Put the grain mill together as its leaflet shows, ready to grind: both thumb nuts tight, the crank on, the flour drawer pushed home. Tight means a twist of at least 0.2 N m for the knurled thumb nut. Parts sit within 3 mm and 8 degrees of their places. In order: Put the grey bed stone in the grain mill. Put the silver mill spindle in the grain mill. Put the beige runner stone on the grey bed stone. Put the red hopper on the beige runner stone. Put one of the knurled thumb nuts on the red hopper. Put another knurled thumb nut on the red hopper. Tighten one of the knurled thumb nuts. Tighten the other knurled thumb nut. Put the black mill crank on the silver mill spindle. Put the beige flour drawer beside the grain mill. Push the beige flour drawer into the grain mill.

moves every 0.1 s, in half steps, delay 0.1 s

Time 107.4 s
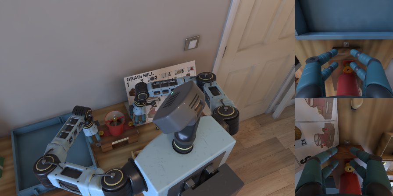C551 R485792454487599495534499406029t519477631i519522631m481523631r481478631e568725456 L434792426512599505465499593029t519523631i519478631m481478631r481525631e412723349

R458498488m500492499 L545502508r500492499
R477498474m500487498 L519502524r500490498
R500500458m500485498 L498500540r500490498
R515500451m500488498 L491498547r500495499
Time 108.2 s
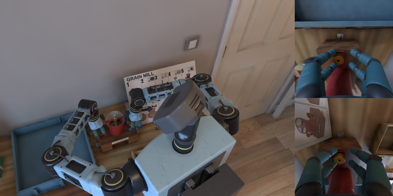C551 R482792445486599496534501406029t519477631i519522631m481520631r481473632e564726455 L439792435513599504465501594033t519523631i519474631m481477631r481521631e416724358

R546500507r500508499 L452498486i500502500m500506499e490490487
R522500524r500510498 L474498471m500512498
R498500543r500509498e495490503 L498498457m500515498
R486500548r500502499 L513500451m500512498
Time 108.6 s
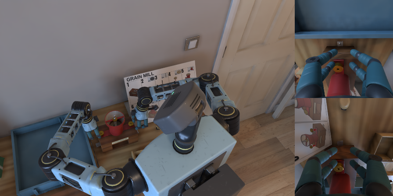C551 R489792447486599495534500406029t519477631i519522631m481523631r481477631e572726456 L432792432513599505465500594029t519523631i519477631m481472632r481522631e414723355

R478498529r500499500 L523500465m500502500
R469498502 L535498493m500498500
R460498487 L546498510
R452498489m500499500 L556498508r500497499
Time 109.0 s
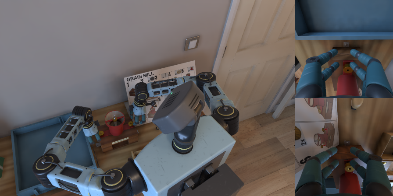C551 R485793454488599495534499406029t519477631i519522631m481524631r481479631e568725456 L434792426512599506465499593029t519523631i519478631m481480631r481525632e412723349

R458498488m500492499 L543500509r500492498
R477498474m500487499 L519502524m500499500r500490498
R499498459m500484498 L499500540r500490498
R514500452m500487498 L491498547r500495499
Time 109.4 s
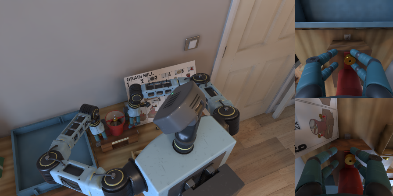C551 R479792451487599495535500406029t519477631i519522631m481529632r481478631e562726455 L441792429513599505465500594028t519522631i519478631m481478631r481524631e414724354

R524498467m500498500 L484498533r500500501
R535498493m500502500 L473498505r500502501
R544500507m500504500 L459500490
R554502505m500503500 L448500491i500504499
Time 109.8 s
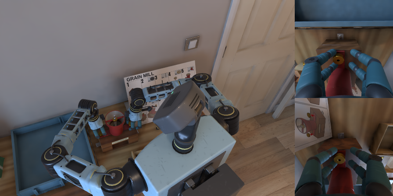C551 R482792445486599495534500406029t519477631i519522631m481520631r481474632e564726456 L439792435513599504465501594032t519523631i519474632m481477631r481521631e416724358

R546502507r500507499 L452500486m500506499r500501500
R522500524r500510498 L473498470m500513499
R498500543r500508499 L497498455m500516498
R485498549r500502500 L513500451
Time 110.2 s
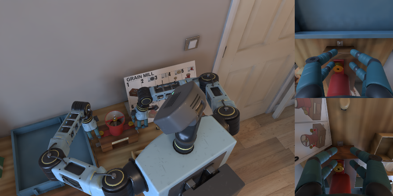C551 R489792447486599495534500406029t519477631i519522631m481522631r481476631e572726456 L432792432513599505465500594029t519523631i519478631m481472632r481522631e414723355

R478498529r500499500 L524500467m500502499
R470498501 L535500493m500498500
R461498486 L545500508
R452498489e449498493 L553500508
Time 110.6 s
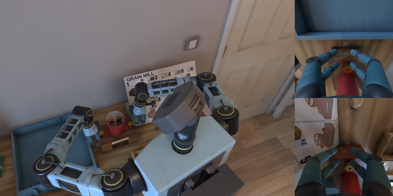C551 R485792454487599495534499406029t519477631i519522631m481523631r481478631e568726456 L434792426512599506465499594029t519523631i519478631m481480631r481525632e412723349

R455498487m500493499 L546500510r500492498
R476500472m500487498 L519500524r500490498
R499498459m500484498 L499500540r500491498
R514500452 L492498549r500494498
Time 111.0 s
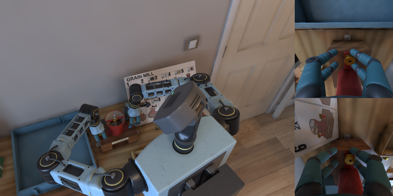C551 R479792450487599495535500406029t519477631i519522631m481528632r481478631e561725455 L441792429513599505465500594028t519522631i519478631m481478631r481524631e414724354

R524498467i500503501m500499500 L485498534r500499500
R534498491 L472498503r500502501
R544498507m500503501 L458500488
R551500504m500502500 L447500490
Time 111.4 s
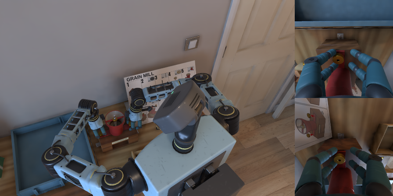C551 R482792445486599495534500406029t519477631i519522631m481520631r481474631e564726456 L439792435513599504465501594033t519523631i519474631m481478631r481520630e416724358

R545502508r500509499 L446500483
R517500525m500501500r500510499 L467498468m500511498r500501500
R497500534r500505499 L487500463m500515498
R495500526r500501500 L501500474
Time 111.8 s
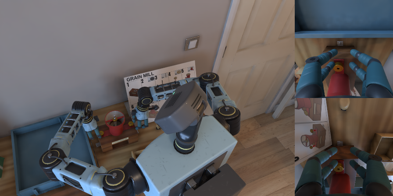C551 R489792447486599495534500406029t519477631i519523631m481522631r481477631e572725456 L432792432513599505465500594029t519523631i519478631m481472632r481522631e414724354

Rr500499500 Lm500502500
Lm500499500
L505498497
Rr500499500
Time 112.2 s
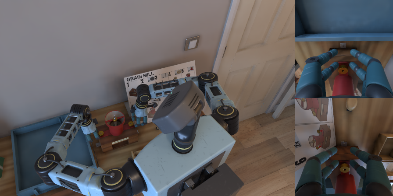C551 R488792451487599495534500406029t519477631i519523631m481522631r481478631e571725456 L431792429513599505465500594029t519523631i519478631m481479631r481523631e413723351

R497498507
R492498521
R482498520
R469500500
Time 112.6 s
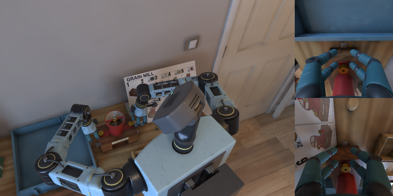C551 R488792452487599495534500406029t519477631i519523631m481522631r481478631e571725456 L432792429513599505465500594029t519523631i519478631m481478631r481523631e413723351

R459500485
R451498487
R449498481
R462498467m500491499e472498496
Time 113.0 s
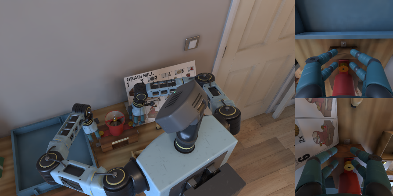C551 R484792453487599495535499406029t519477631i519523631m481530632r481478631e565726456 L433792429512599505465500594029t519523631i519478631m481478631r481523631e413723352

R488500456m500486498
R512500453
R525496464m500498500
R536498490m500501500
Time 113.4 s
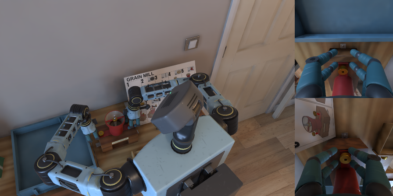C551 R479793447487599495535500406026t519477631i519519630m481521631r481478631e562726455 L431793429513599505465500594029t519523631i519478631m481478631r481523631e413724351

R544498507
R552500506
R550500510m500501500r500508499
R529500525r500510498
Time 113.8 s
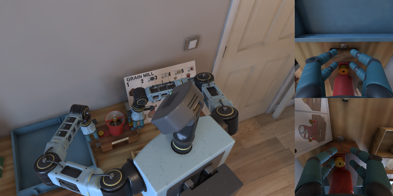C551 R485792446487599496534500406029t519477631i519522631m481522631r481470632e569725456 L431792429513599505465500594029t519523631i519478631m481478631r481523631e413723351

R508500533r500510498
R496500525r500502500
hold
Rr500498501
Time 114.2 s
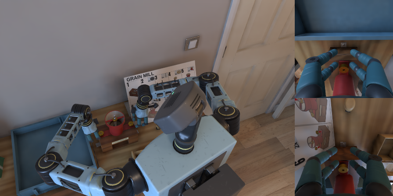C551 R489792451487599495534500406029t519477631i519522631m481522631r481480630e571725456 L432792429513599505465500594029t519523631i519478631m481478631r481523631e413723351

hold
Rr500499500
hold
hold
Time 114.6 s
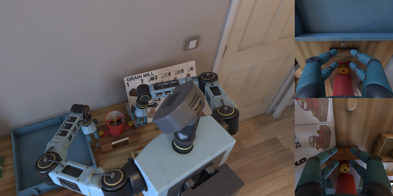C551 R488792451487599495534500406029t519477631i519522631m481522631r481478631e571725456 L432792429513599505465500594029t519523631i519478631m481478631r481523631e413723351

hold
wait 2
R491498493t500498500i500502500m500502500r500498500 L513500502500492500500t500502500i500498500m500498500r500502500
R483500491 L523500503500484500500
R475500489500498500500 L529500506500480500500m500498500
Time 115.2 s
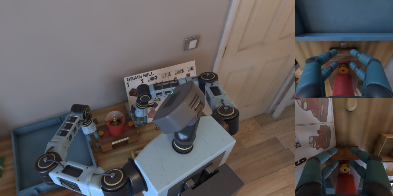C551 R488792451487599495534500406030t519477631i519523631m481523631r481477631e571725456 L432792429513599505464500593029t519523631i519478631m481478631r481523631e413724352

R475500489t500507500i500494500m500494500r500505500 L528500504500478500500t500494500i500506500m500506500r500494500
R483498491t500504499i500495499m500495499r500506499 L520500502t500497499i500505499m500505499r500495499
Rt500514496i500479493m500480493r500521493 Lt500487496i500520493m500520493r500479493
Rt500505500i500495500m500501500r500505500 L504498500t500495500i500504500m500499500r500495500
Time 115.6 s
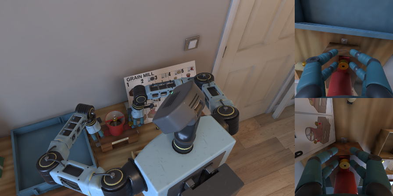C551 R484793449487599495535500406025t519480631i519521631m481521631r481479631e566726456 L437793430512599507453500588025t519521631i519480631m481479631r481521631e414724353

Ri500498501m500501500r500498501 Lt500498501i500502501m500498501r500502501
Rt500501502i500502503 Lt500500502i500498503
Rt500509496i500486494m500481493r500517493 Lt500496499i500505499m500509498r500491497
Rt500520489i500470482m500465482r500534481 Lt500483492i500524488m500528488r500472487
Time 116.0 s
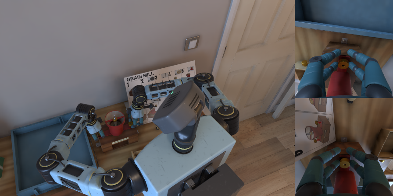C551 R483792449487599495535500406012t519485631i519514630m481522631r481482631e566726456 L437793430512599507452500588014t519516631i519486630m481479631r481519631e414724353

Rt500524484i500464472m500457472r500541471 Lt500474485i500537475m500541475r500458474
Rt500515490i500476482m500462477r500536476 Lt500477486i500533475m500543471r500457470
Rt500508495i500485490m500469485r500529484 Lt500486491i500522484m500537478r500464477
Rt500502499i500494496m500478491r500520491 Lt500492496i500513491m500529486r500471485
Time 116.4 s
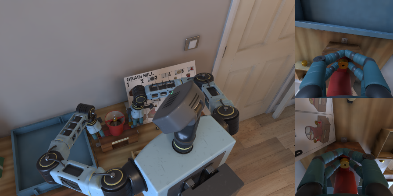C551 R483793449487599495535500406000t519492627i519503626m481519630r481485630e566726456 L437793430512599507452500588000t519507627i519497626m481482631r481516630e414724353

Rt500496502i500503501m500487496r500511496 Lt500498499i500505496m500520491r500480491
Rt500490503i500512504m500497499r500502499 Lt500504501i500495501m500511496r500489496
Rm500496499 Lt500509503i500489504m500504499r500496499
Rt500499500i500501500m500488496r500511496
Rt500515493i500480488m500470486r500528486 Lt500500501i500501500m500512496r500488496
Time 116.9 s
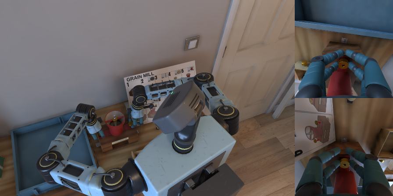C551 R483792449487599495535500406012t519484629i519512629m481521631r481483630e566726456 L437793430512599507452500588006t519513629i519491628m481480631r481517631e414724353

Rt500526485i500465474m500457472r500541472 Lt500485493i500521488m500529486r500470485
Rt500522487i500470477m500457471r500541471 Lt500474485i500535474m500543472r500458471
Rt500516491i500478484m500460474r500538474 Lt500478486i500530476m500543470r500457469
Rt500510495i500486491m500467482r500531481 Lt500486492i500520486m500537477r500463476
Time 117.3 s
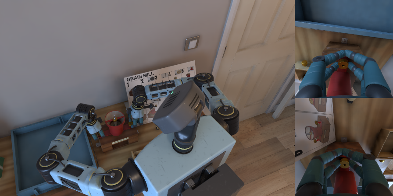C551 R483793449487599495535500406000t519492626i519502624m481519630r481485630e566726456 L437793430512599507452500588000t519507626i519498624m481482631r481516631e414724353

Rt500503499i500494497m500475489r500523489 Lt500492496i500512493m500530485r500470484
Rt500497501i500503501m500484494r500515494 Lt500499499i500503498m500521491r500479490
Rt500491503i500512505m500494498r500505498 Lt500505502i500494502m500511496r500488495
Rt500490503i500514505m500496499r500502499 Lt500509504i500487505m500504499r500496499
Rt500498501i500504502m500488496r500510496 Lt500508503
Rt500514494i500481490m500471486r500528486 Lt500494497i500508496m500521491r500478490
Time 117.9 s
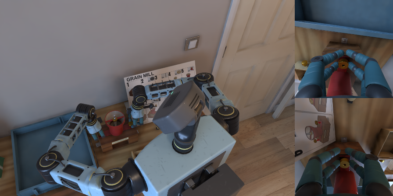C551 R483792449487599495535500406013t519483629i519512628m481520631r481483631e566726456 L437793430512599507452500588007t519514629i519490627m481481631r481518631e414724353

Rt500526485i500465475m500457472r500541472 Lt500479489i500528482m500537479r500463478
Rt500523487i500469477m500457471r500541471 Lt500474484i500536473m500544470r500456469
Rt500515491i500479484m500460474r500538474 Lt500482488i500526479m500543470r500457469
Rt500509496i500487492m500467482r500531482 Lt500488493i500518488m500537478r500463477
Rt500503499i500495497m500475489r500523489 Lt500494497i500510494m500530485r500470484
Rt500497502i500504502m500484494r500515494 Lt500499500i500502499m500521491r500479490
Rt500491504i500513505m500494498r500505498 Lt500506503i500493503m500512496r500488496
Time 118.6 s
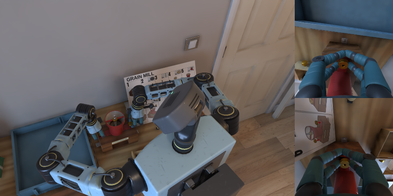C551 R483793449487599495535500406000t519492626i519502624m481519630r481485630e566726456 L437793430512599507452500588000t519508626i519498624m481482631r481516631e414724353

Rt500490504i500514505m500496499r500502499 Lt500510504i500486506m500504499r500496499
Rt500498501i500504502m500488497r500510497 Li500487505
Rt500514493i500481490m500471487r500528486 Lt500494497i500507496m500521491r500478490
Rt500526485i500465475m500457473r500541472 Lt500478489i500528482m500537479r500463478
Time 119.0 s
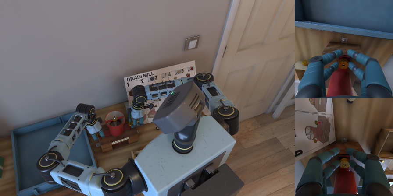C551 R483792449487599495535500406014t519483630i519513628m481520631r481483631e566726456 L437792430512599507452500588013t519517630i519487628m481481631r481518631e414724353

Rt500523486i500468476m500457470r500541470 Lt500473484i500536473m500544470r500456469
Rt500515492i500479485m500460474r500538474 Lt500482489i500525480m500543470r500457469
Rt500508496i500487492m500467482r500531482 Lt500488493i500517488m500537477r500463476
Rt500502499i500495497m500475488r500523488 Lt500494497i500509494m500530485r500470484
Rt500496502i500504502m500484494r500515494 Lt500501500i500501499m500521491r500479490
Rt500491504i500513505m500494498r500505498 Lt500506503i500492504m500511496r500488496
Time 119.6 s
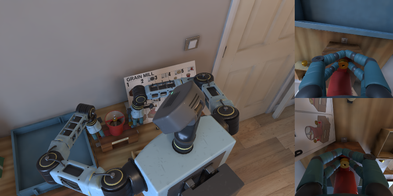C551 R483793449487599495535500406000t519491626i519502623m481519631r481484630e566726456 L437793430512599507452500588000t519508626i519497623m481482631r481516631e414724353

Rt500490504i500515506m500497499r500502499 Lt500511505i500486506m500504499r500496499
Rt500498501i500504502m500488496r500510496 Lt500509504
Rt500514493i500481490m500471486r500528486 Lt500494497i500508496m500521491r500479490
Rt500527485i500464475m500457473r500541472 Lt500478488i500529482m500537479r500463478
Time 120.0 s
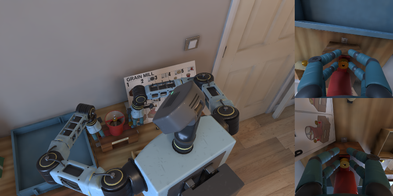C551 R483792449487599495535500406012t519484629i519513628m481520631r481484630e566726456 L437792430512599507452500588016t519518630i519486628m481480631r481518631e414724353

Rt500523486i500468476m500457471r500541470 Lt500473483i500536473m500544470r500456468
Rt500515492i500479485m500460475r500538474 Lt500482489i500525481r500457469
Rt500509496i500487492m500467482r500531482 Lt500488494i500517489m500537478r500463477
Rt500503499i500496498m500475489r500523489 Lt500494498i500509495m500529485r500470484
Rt500497502i500504502m500484494r500514494 Lt500500501i500501500m500521491r500479491
Rt500491503i500513505m500494498r500505498 Lt500506503i500492504m500511496r500488496
R502498499500506500500t500490504i500514505m500496499r500502499 L502498499500504500500t500510504i500485506m500504499r500496499
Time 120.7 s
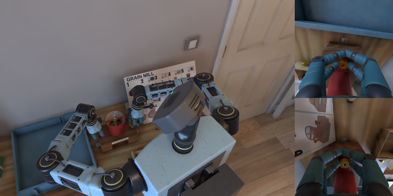C551 R483793449487599495535500406000t519491627i519503624m481519631r481484630e566726456 L437793430512599507452500588000t519509627i519497623m481482631r481516631e414724353

R503500493500534500500t500498501i500504502m500488497r500510497 L500498504500534500500i500487505
R503500486500568500500t500514493i500481489m500471486r500528486e500502500 L497498511500568500500t500494497i500508496m500521491r500478490
R503500482501590502500t500526484i500465475m500457472r500541472 L498500515501592502500t500479489i500529482m500537479r500463478
R501500483501594502500t500523486i500469476m500457470r500542470 L499500514501592502500t500473484i500536473m500544470r500456468
